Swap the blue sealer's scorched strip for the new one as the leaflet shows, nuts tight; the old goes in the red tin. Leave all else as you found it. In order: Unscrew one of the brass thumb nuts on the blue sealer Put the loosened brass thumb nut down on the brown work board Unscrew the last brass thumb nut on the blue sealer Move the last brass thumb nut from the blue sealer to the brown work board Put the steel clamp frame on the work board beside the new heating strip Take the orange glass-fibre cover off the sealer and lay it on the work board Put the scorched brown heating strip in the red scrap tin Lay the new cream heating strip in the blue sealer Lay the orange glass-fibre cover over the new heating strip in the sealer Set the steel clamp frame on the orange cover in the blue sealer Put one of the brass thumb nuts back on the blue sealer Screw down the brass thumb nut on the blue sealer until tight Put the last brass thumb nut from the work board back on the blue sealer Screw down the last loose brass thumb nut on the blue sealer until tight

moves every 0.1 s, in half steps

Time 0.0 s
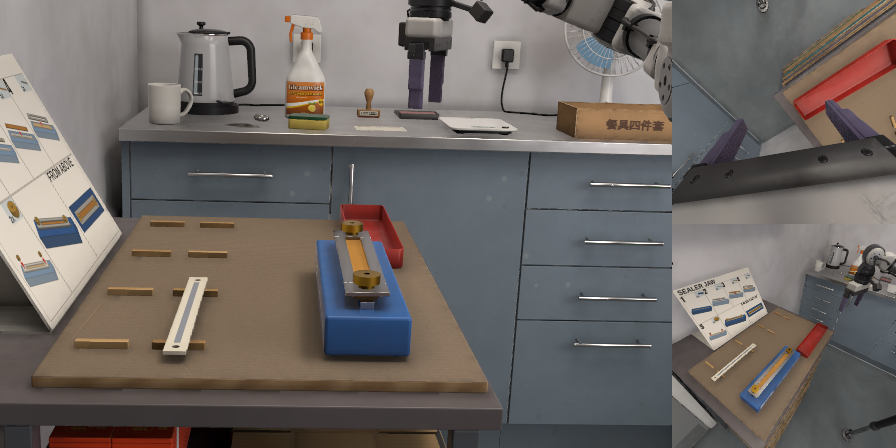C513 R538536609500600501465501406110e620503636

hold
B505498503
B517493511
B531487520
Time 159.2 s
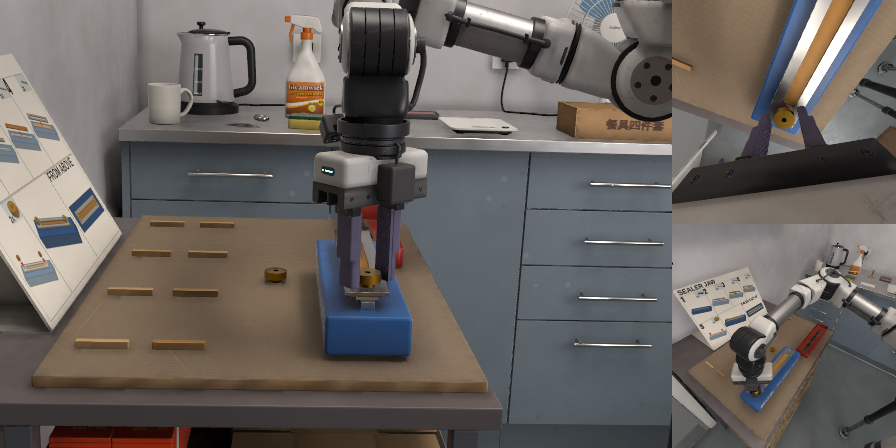C513 R510567471500600500576500565037e517499560

R500500500500382500500
R502500501500384500500
R500502500500384500500
R500500500500384500500e496524505
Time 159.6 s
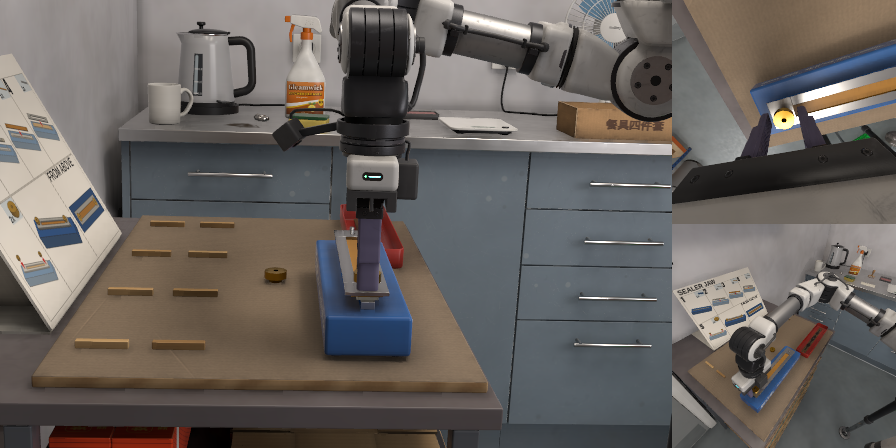C513 R510567471500600500492500600037e516503560

R500500500498384499500
R500500500500384500500
R500500500499384502500
R500500500500384500500
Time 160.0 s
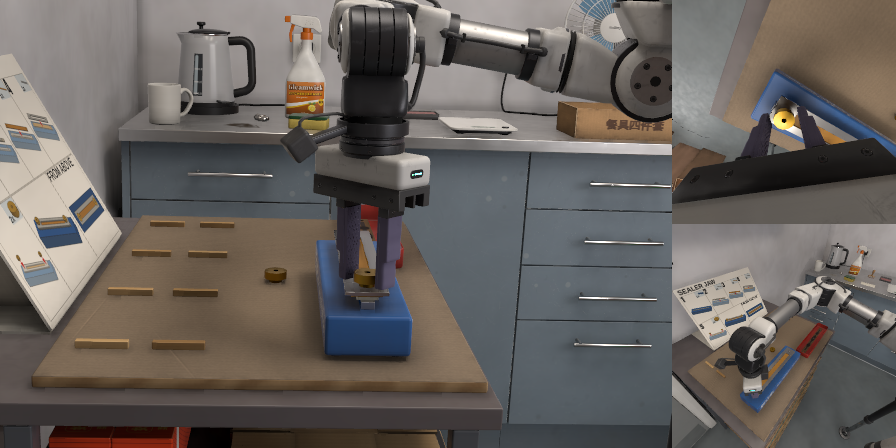C513 R510567471500600500421500561037e515507560

R500500500500384500500
R500500500498384499500
R500500500498384499500
R500500500500384500500
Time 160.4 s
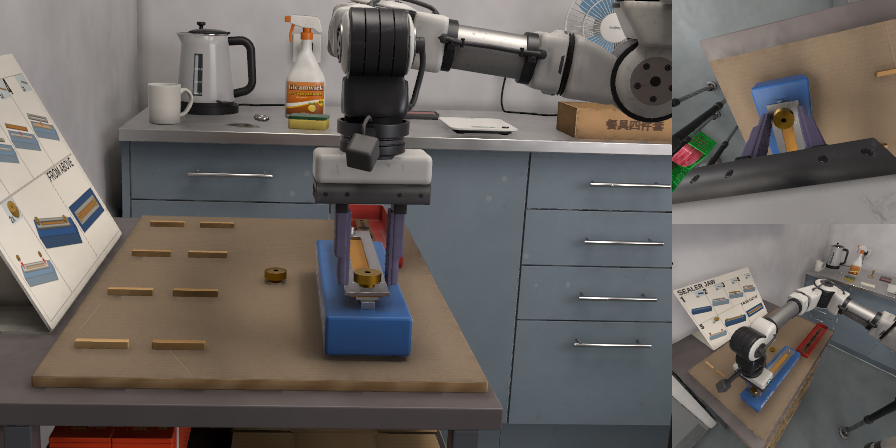C513 R510567471500600500402500482037e515509561

R500500500500384500500
R500500500500384500500
R500500500500384500500e498518499
R500500500500384500500
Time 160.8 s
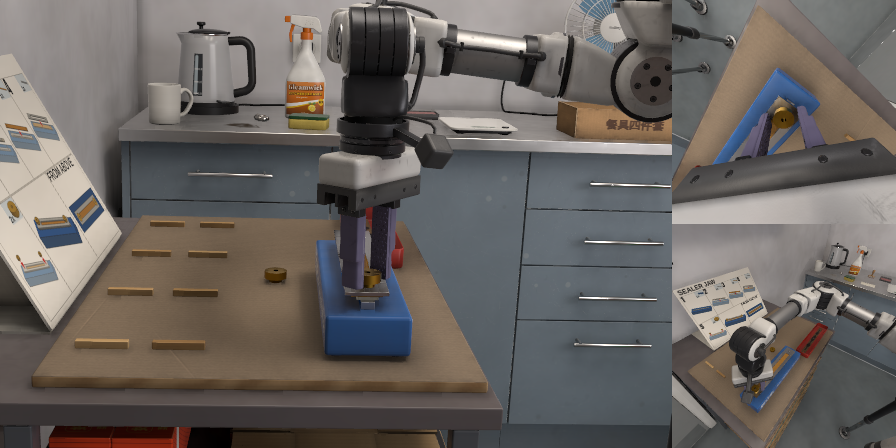C513 R510567471500600500448500415037e515512561

R500502500500384500500
R500500500500384500500
R500500500500382500500
R500500500498382499500
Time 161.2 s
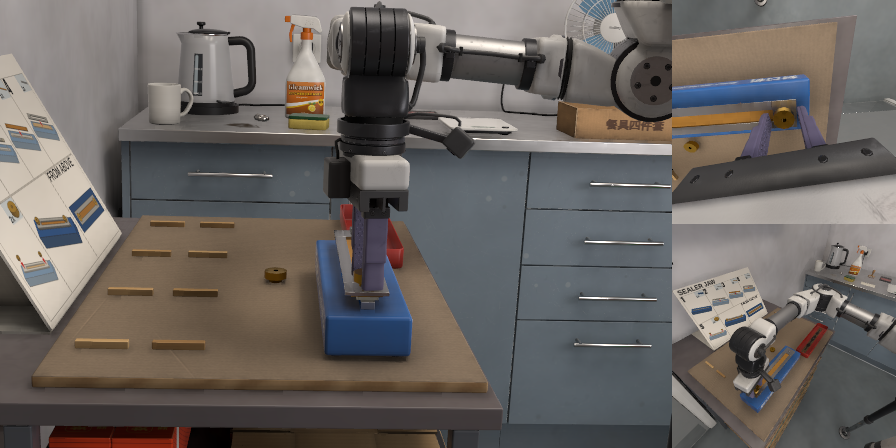C513 R510567471500600500529500404037e514514560

R500502500498384499500
R500500500500392500500
R500500500500430500500
hold
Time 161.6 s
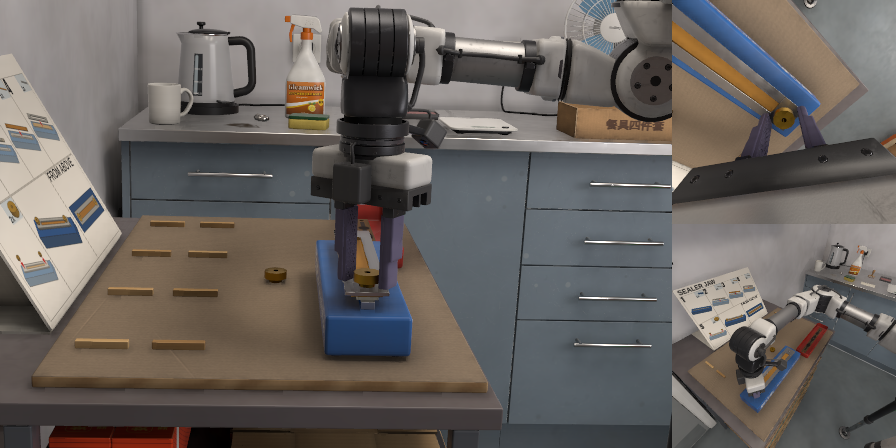C513 R510567471500600500584500446037e514515561

R500500500500496500500
R500500500500500500484
hold
hold
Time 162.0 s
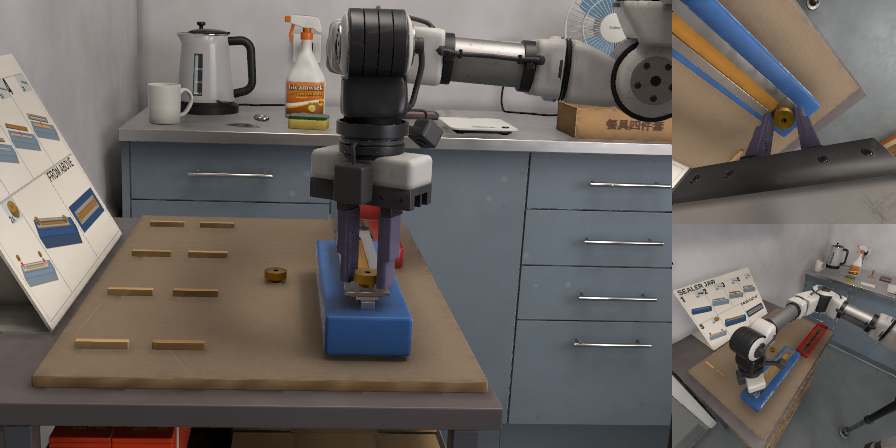C513 R510567471500600500585500448026e514515561

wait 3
R500500500500500500494
hold
hold
R500500500502546501500
R500500500502594501500e500500500
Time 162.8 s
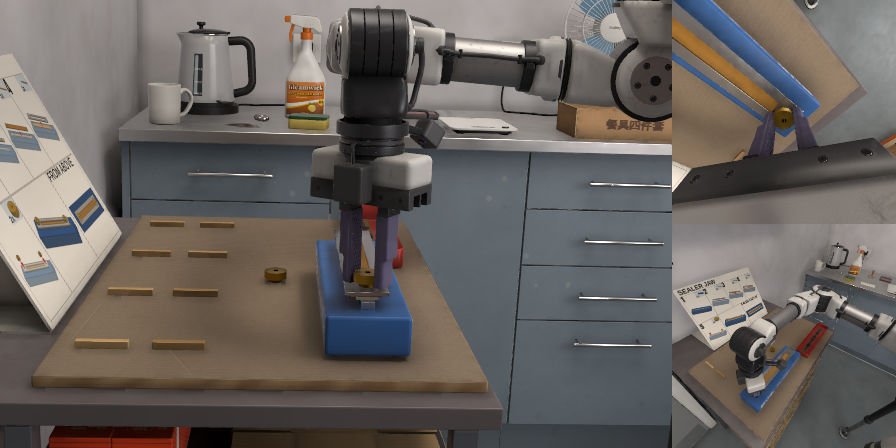C513 R510567471500600500579500439025e514514561

R500500500502616501500
R500500500500616500500
R500500500500616500500
R500500500502616501500
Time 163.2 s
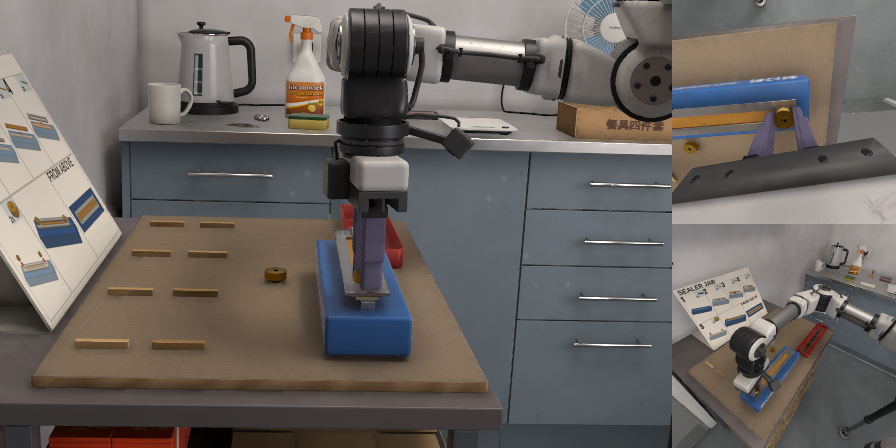C513 R510567471500600500507500400025e514514561

R500500500502616501500
R500500500502616501500
R500500500500616500500
R500500500500616500500
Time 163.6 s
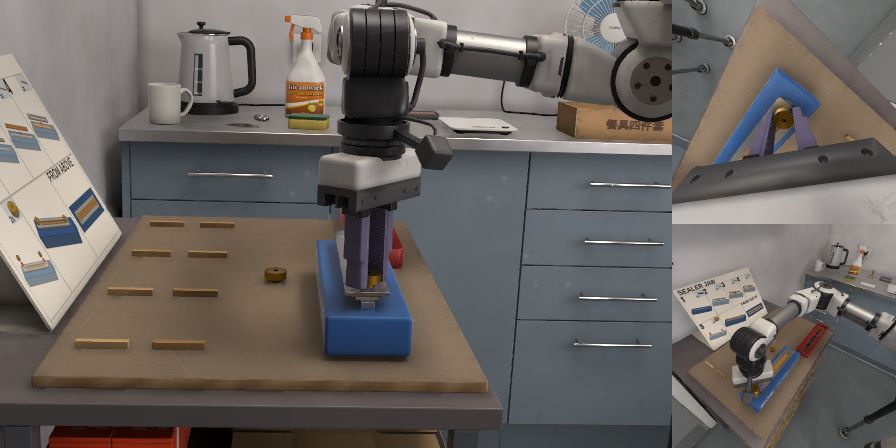C513 R510567471500600500431500428025e515511561

R500500500500616500500
R500500500501616498500e501494498
R500500500501616498500
R500498500501618498500
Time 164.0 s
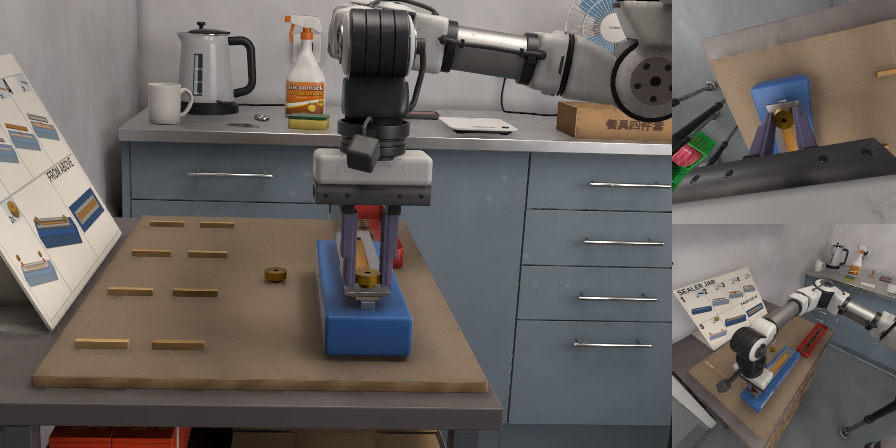C513 R510567471500600500400500502025e515509561

R500498500500618500500
R500498500500616500500
R498498499501616498500
R498498499501616498500e501490496
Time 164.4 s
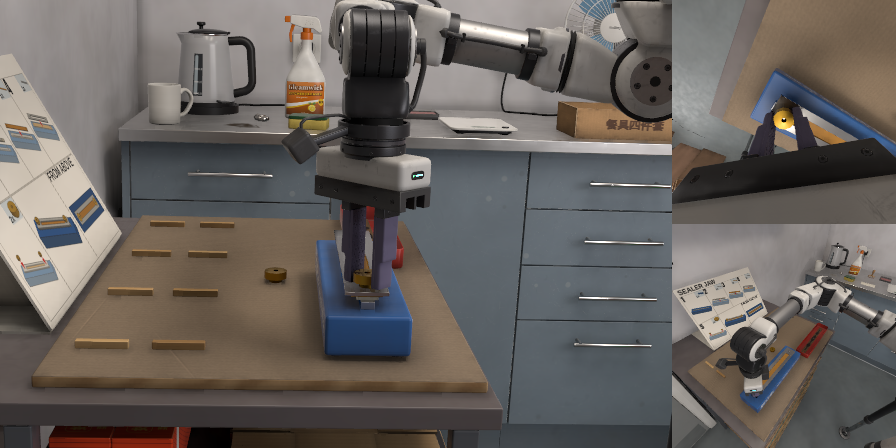C513 R510567471500600500435500576025e515506561

R498498499500616500500
R498498499502616501500
R498498499502616501500
R498498499502616501500
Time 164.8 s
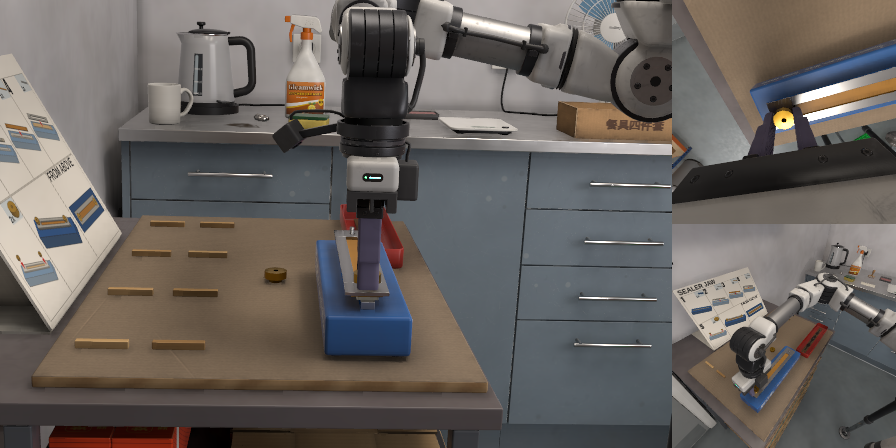C513 R510567471500600500513500599025e516503561

R498498499502618501500
R498498499502618501500e503484497
R498498499502616501500
R498498499502608501514
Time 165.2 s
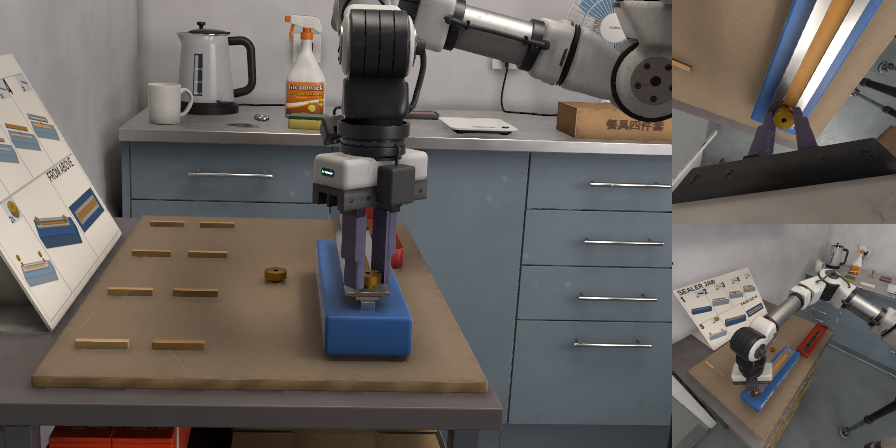C513 R510567471500600500583500556025e517499560

R500498500500570500512
R500498500500528500500
hold
R500500500
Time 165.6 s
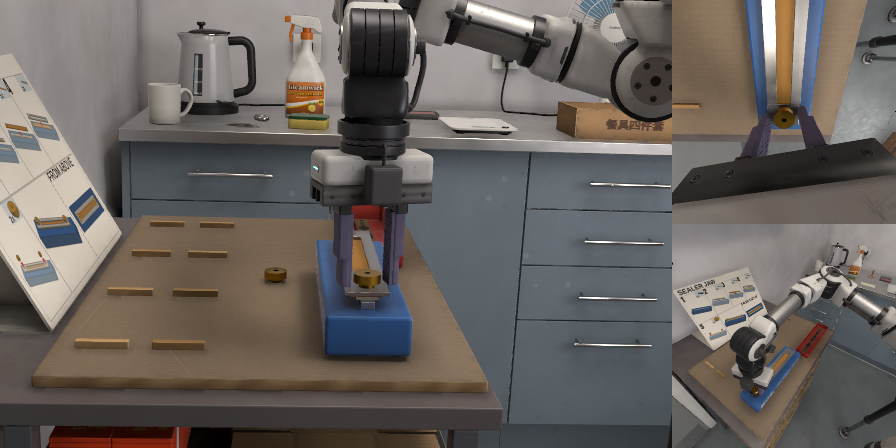C513 R510567471500600500596500528039e517497560

hold
hold
hold
R500500500500454500500
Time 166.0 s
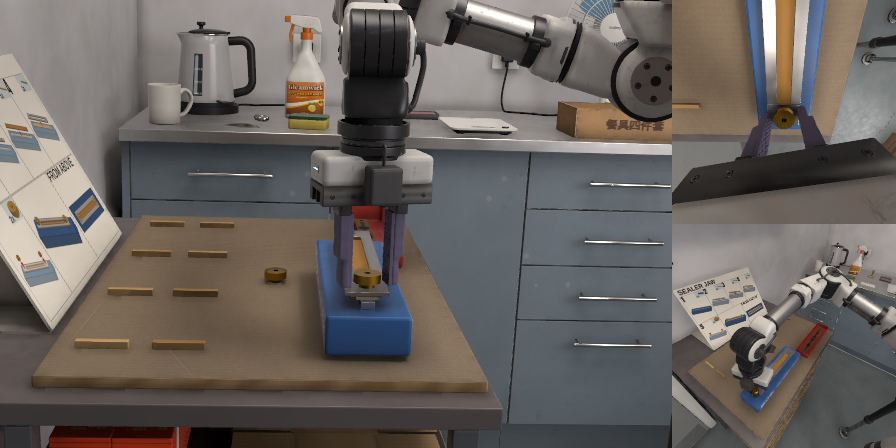C513 R510567471500600500595500531037e517497560

R500500500500406500500
R500500500500384500500
R500500500500384500500
R500500500500384500500
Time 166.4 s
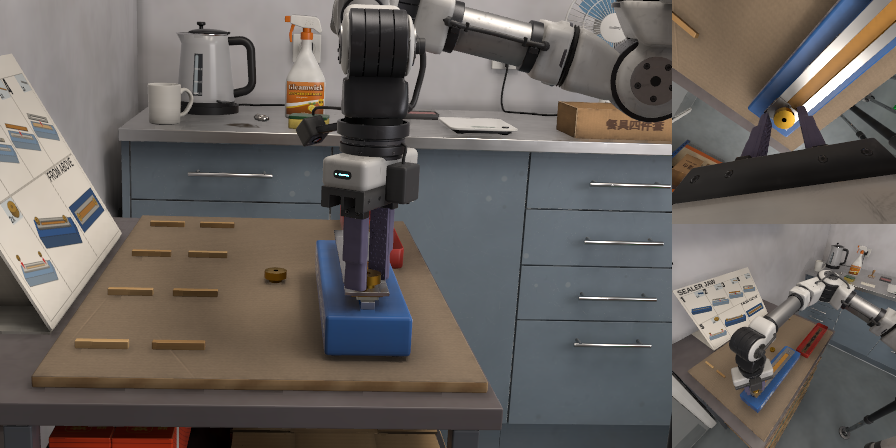C513 R510567471500600500543500590037e516501560

R500500500500384500500
R500500500500384500500
R500500500498384499500
R500500500498384499500e496524505
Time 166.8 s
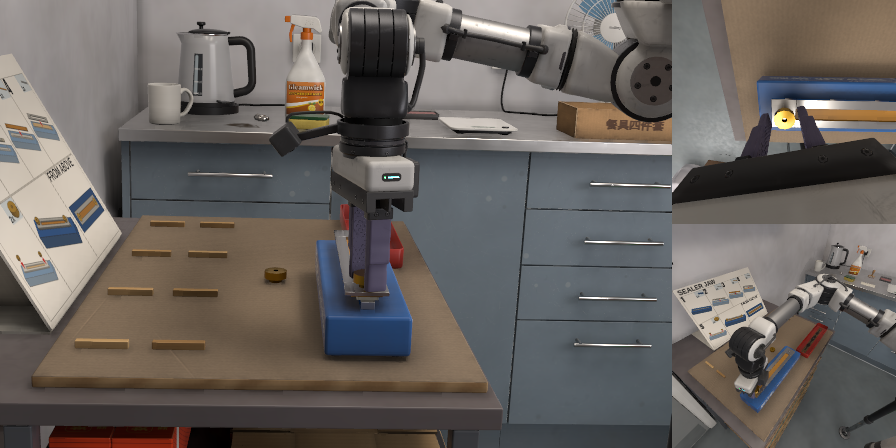C513 R510567471500600500462500592037e516504560

R499500502500384500500
R500500500499384502500
R500500500500384500500
R500500500500384500500
